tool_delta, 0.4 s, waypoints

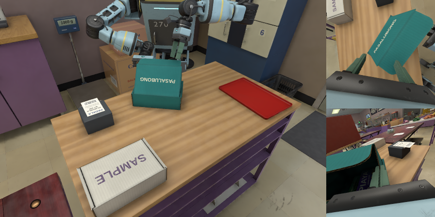R -125 503 918, -15 22 -96, -99 1 15, 2. L 57 389 878, -25 90 -36, -23 30 92, 80. Base. Camera 624, 0 63 78, 100 0 0

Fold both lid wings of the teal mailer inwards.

R500500501500500500498 L581541524476475535500 B500500500
